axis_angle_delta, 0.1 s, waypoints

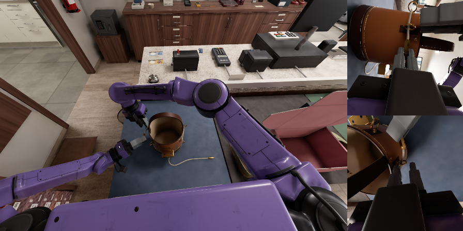R 449 113 991, -14 -22 -97, 18 95 -24, 20. L 376 119 960, 47 -88 -8, -1 -9 100, 8. Base. Head -6 56. Camera 122 -7 1531, 56 -6 -83, -10 -99 0

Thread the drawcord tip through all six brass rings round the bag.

right position: -2.4 1.0 -0.1; rotation: 0.27 0.13 0.95 5.6
left position: -0.3 0.2 0.0; rotation: 0.34 -0.06 0.94 3.7; gripper: 0.0
head: 0.0 -0.1
